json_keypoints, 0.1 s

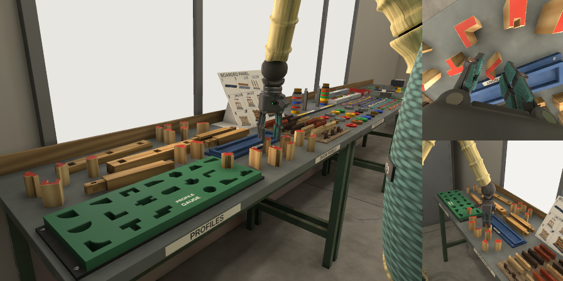R 496 -490 71, 1 -1 -100, 87 49 0, 43. Base. Camera 300 518 354, 37 -88 -29, -92 -39 1
{"arm": {"points": [495.4, -488.9, 190.9, 469.0, -505.1, 70.8, 523.7, -474.3, 71.0]}, "base": [0.0, 0.0, 0.000]}

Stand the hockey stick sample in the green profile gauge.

{"arm": {"points": [494.4, -489.1, 171.5, 468.1, -505.4, 51.4, 522.9, -474.7, 51.6]}, "base": [-0.2, 0.0, 0.000]}
